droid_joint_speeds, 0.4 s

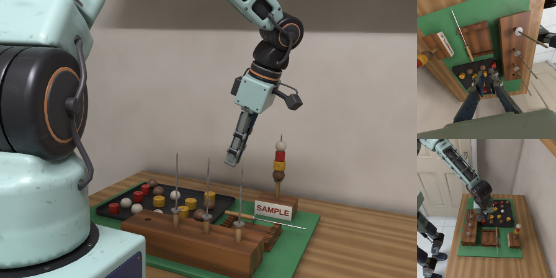R joints -13 40 -39 93 48 66 44, 564 -37 1029, 8 32 -94, -100 -2 -9, 14. Torso joints 424. Base. Camera -258 -327 1256, 90 39 -22, 40 -92 3

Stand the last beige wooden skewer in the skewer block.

[1.07, 1.03, 0.57, -1.20, 0.56, 0.79, -0.37, 0.90, 0.000, 0.000, 0.000, 0.000]
